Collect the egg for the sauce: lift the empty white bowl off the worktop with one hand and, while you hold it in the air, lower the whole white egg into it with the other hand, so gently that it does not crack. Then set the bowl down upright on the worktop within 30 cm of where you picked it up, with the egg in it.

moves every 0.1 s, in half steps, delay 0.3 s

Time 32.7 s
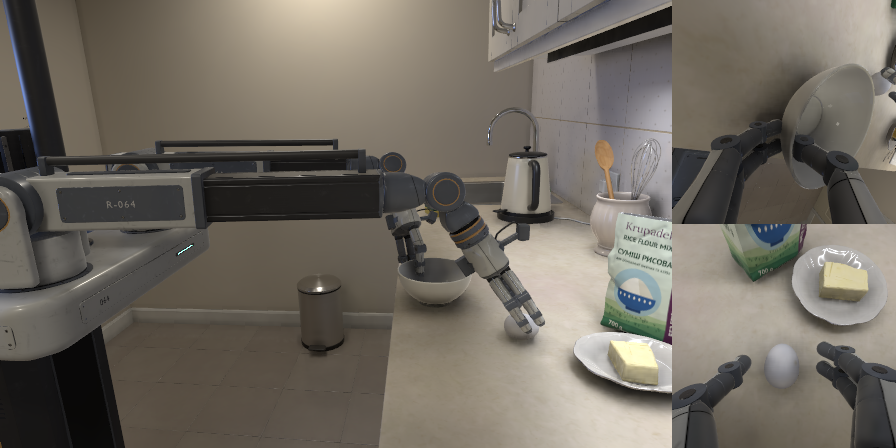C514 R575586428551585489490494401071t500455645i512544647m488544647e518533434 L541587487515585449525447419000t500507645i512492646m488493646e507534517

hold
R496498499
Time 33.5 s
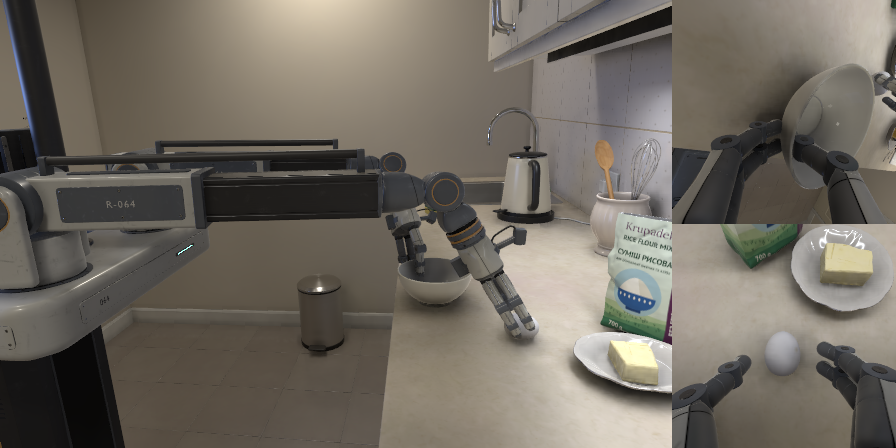C514 R572587429548587490488495401071t500455645i512544647m488544647e518533434 L541587487516585449525447419000t500507645i512492646m488493646e507534517

R502512500500504500500t500505500i500495500m500495500
R500508500500504500500t500505500i500495500m500495500
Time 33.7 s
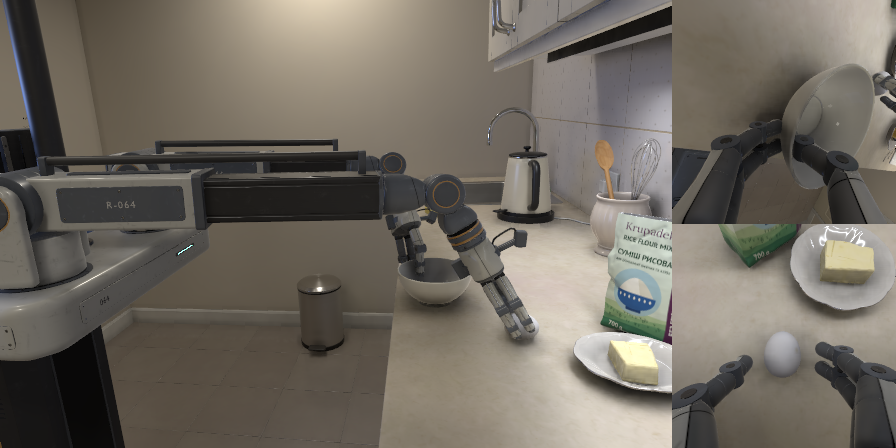C514 R573589429548587489487495401066t500458645i512541647m488541647e518534434 L541587487516585449525447419000t500507645i512492646m488493646e507534517

Rt500505500i500495500m500495500
Rt500505500i500495500m500495500
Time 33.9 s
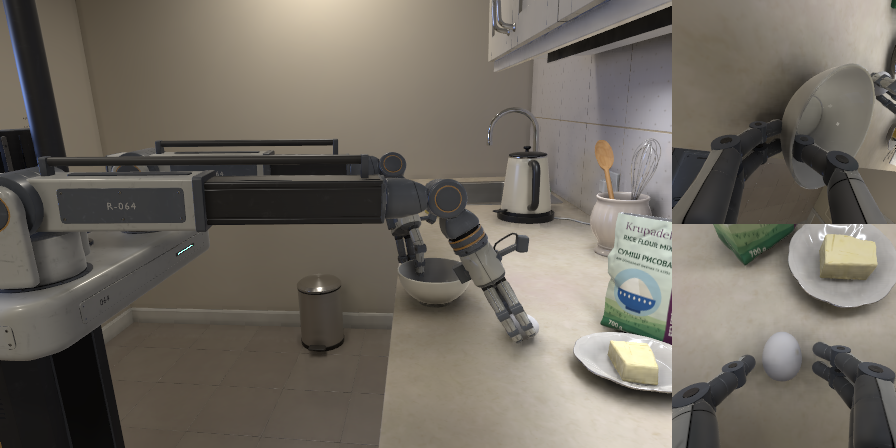C514 R573591428547587488484495401061t500460645i512538647m488538647e519536434 L541587487516585449525447419000t500507645i512492646m488493646e507534517

R498498500t500505500i500495500m500495500
Rt500505500i500495500m500495500
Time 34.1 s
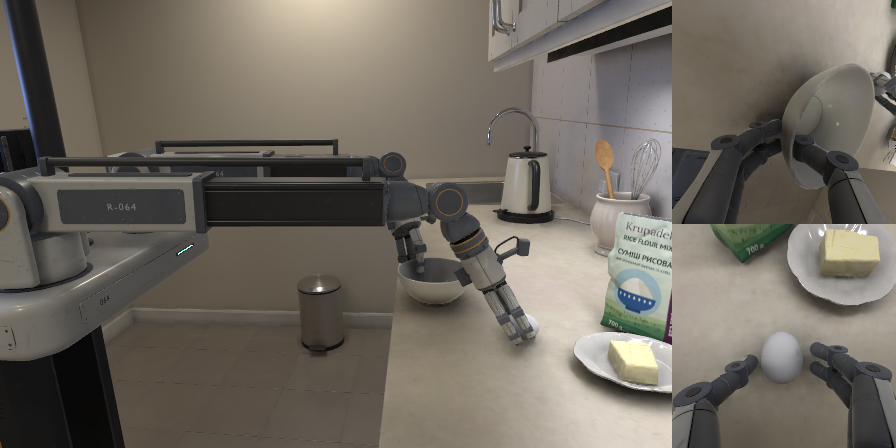C514 R574592428547587488483495402054t500464645i512535647m488535647e519537435 L541587487516585449525447419000t500507645i512492646m488493646e507534517

Rt500505500i500495500m500495500
Rt500505500i500495500m500495500
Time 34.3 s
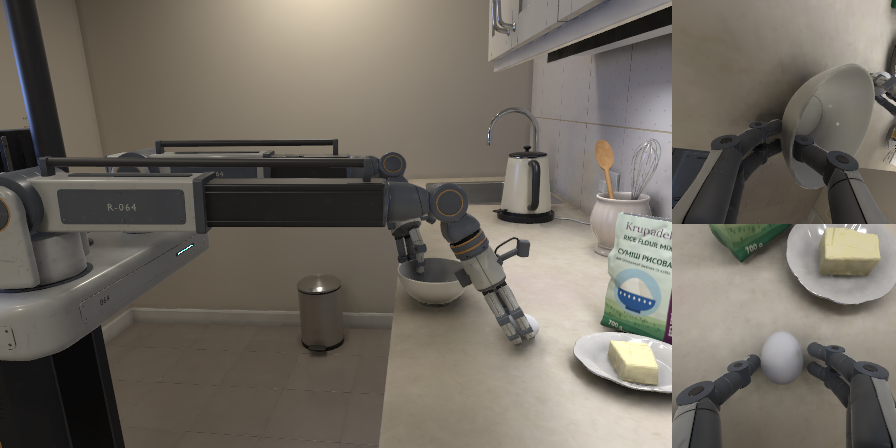C514 R574592428547587487483495402048t500467645i512532647m488532647e519537435 L541587487516585449525447419000t500507645i512492646m488493646e507534517

Rt500499500i500499500m500495500
Rt500499500m500495500
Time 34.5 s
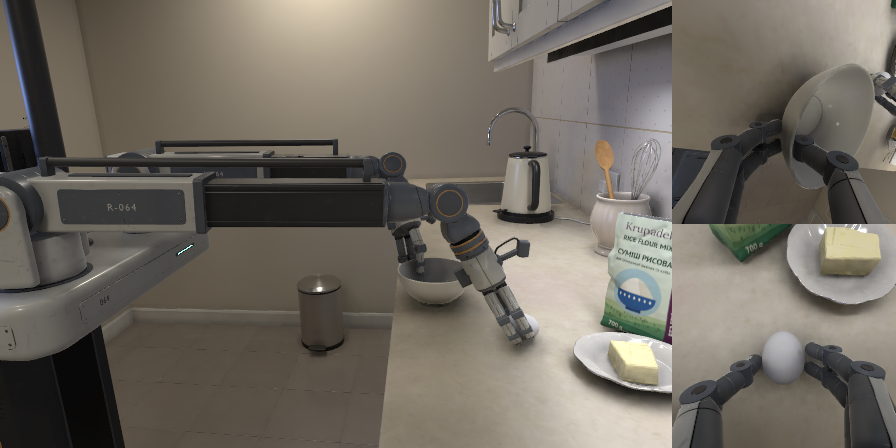C514 R574593429547587488483495402043t500470645i512529647m488529647e519537435 L541587487516585449525447419000t500507645i512492646m488493646e507534517

Rt500504499i500497499m500499499
Rt500509498i500495499m500498499
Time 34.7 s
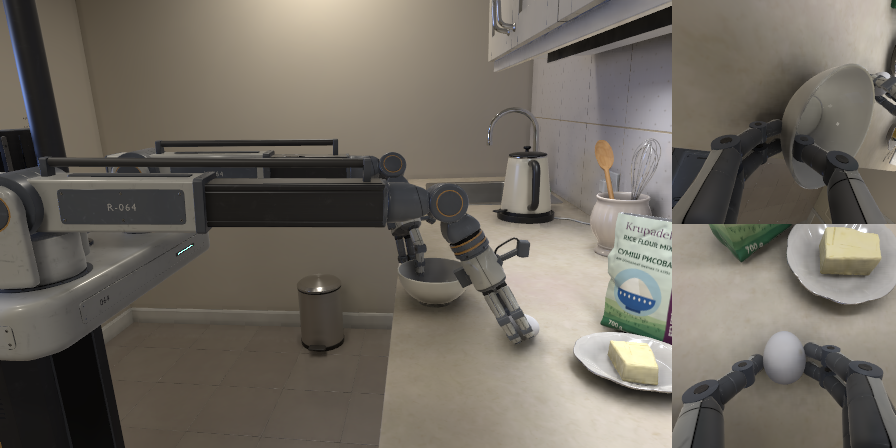C514 R574593429547587488483495402040t500471646i512529647m488527647e519537435 L541587487516585449525447419000t500507645i512492646m488493646e507534517

Ri500495499m500498499
Rm500496499
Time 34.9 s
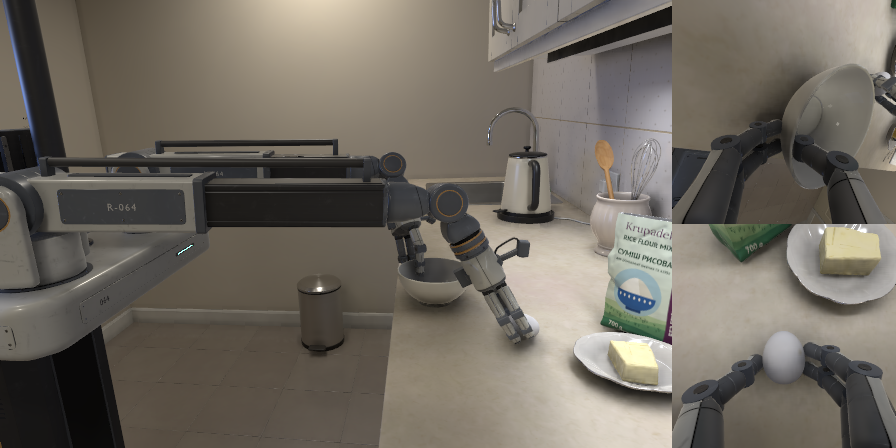C514 R574593428547587488483495402041t500469646i512528647m488525647e519537435 L541587487516585449525447419000t500507645i512492646m488493646e507534517

Ri500494499
hold
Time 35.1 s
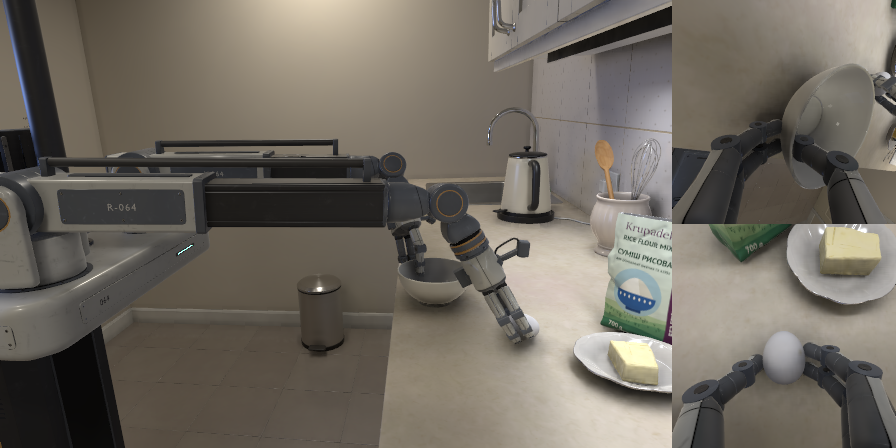C514 R574593429547587488483495402039t500471645i512528647m488526647e519537435 L541587487515585449525447419000t500507645i512492646m488493646e507534517

R498494499 L498496500498500499500
R498482499 L498494500495500497500
R498470500 L498490500491500496500
R498460500500492500500 L498488500484500496500
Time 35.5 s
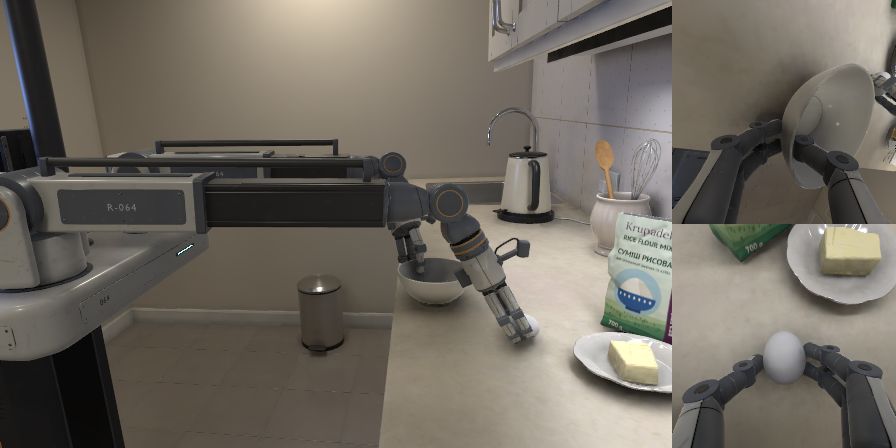C514 R574593429547587488483495402039t500471645i512528647m488526646e519537435 L541587487515585449525447419000t500507645i512492646m488493646e507534517

R497452503500482500500 L499486502482500494500
R495444503500474502500t500508498i500493498m500495499 L499482502484500494500
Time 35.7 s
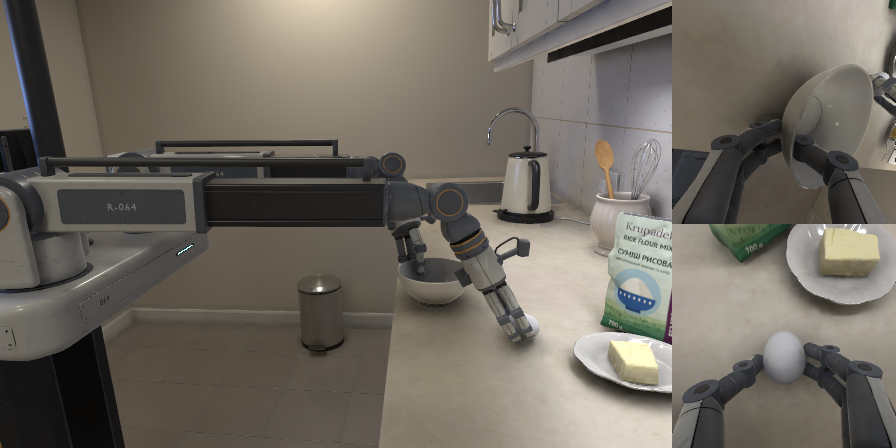C514 R574591428547587488483495402039t500471645i512528647m488526646e519535435 L542587486516583447525445420000t500507645i512492646m488493646e506534518

R493434506501468504500t500509498i500492498m500494499 L498476500486502495500
R490428509499466504500t500510498 L500466498491502496500
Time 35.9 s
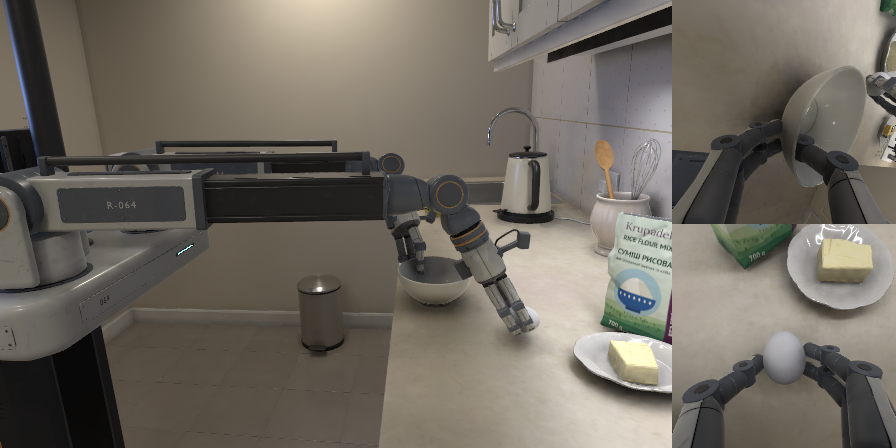C514 R574587429547587489487495401039t500471645i512528647m488526646e519531434 L542586486518580443524440424000t500508645i512492646m488493646e505535521

R489428513499464504500 L503458495493504498500
R486430518501462504500 L508454490
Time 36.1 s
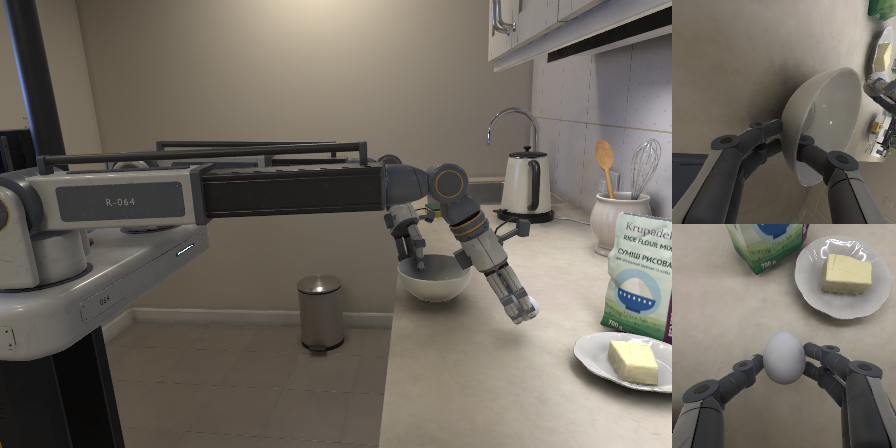C514 R573581429547588494497495400039t500471645i512528647m488526646e519525431 L542584486519577439523436427000t500508645i512492646m488493646e505535522

R485432522501462504500 L514454484498504500500
R481436530501464504500 L519458479500506500500
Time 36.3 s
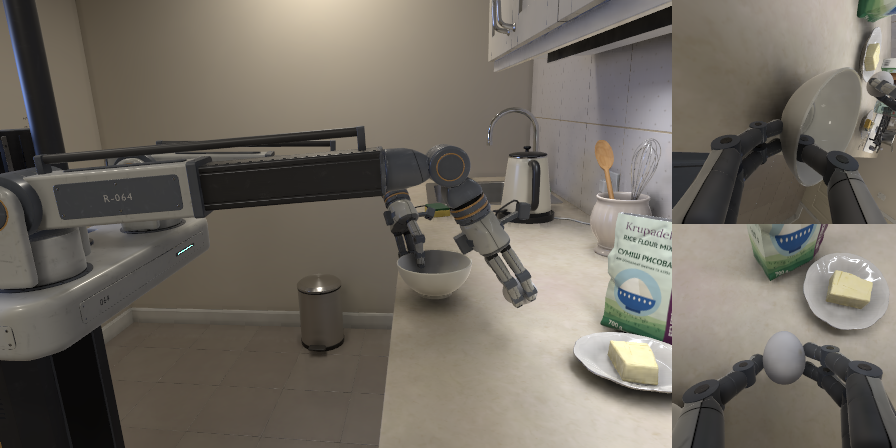C514 R573575430547588499507495400038t500471645i512528647m488525646e519521430 L542582486519575437522434428000t500508645i512492646m488493646e505534523

R478440535501464504500 L525464475500506498500
R474448542501464504500 L526474473498504499500
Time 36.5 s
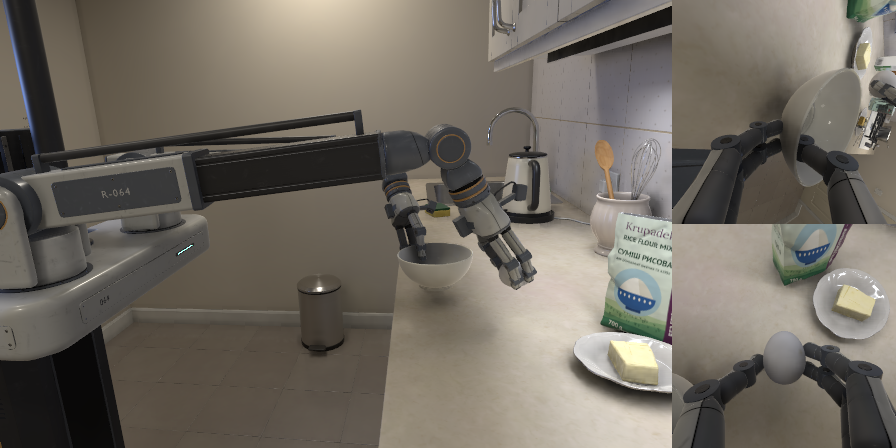C514 R571568432545589505520495402038t500472646i512528647m488526647e518515429 L543578485519574436520433429000t500508645i512492646m488493646e506531523

R473454546501464504500 L524482473498504499500
R468464552499464504500 L521488478
